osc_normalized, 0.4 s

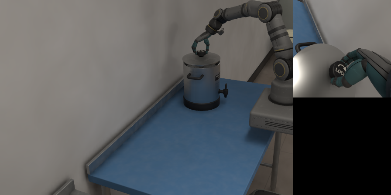R 533 -151 306, 0 0 -100, 90 45 0, 41, tips 13 12 105, 18 66 105, 3 66 105. Base. Camera -183 1693 1005, 45 -78 -44, -88 -48 -6

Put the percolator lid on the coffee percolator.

[0.000, 0.000, -0.083, 0.000, 0.000, 0.000, 0.35, 0.000, 0.000, 0.000, 0.000, 0.000, 0.000, 0.000, 0.000, 0.000, 0.000, 0.000, 0.000]
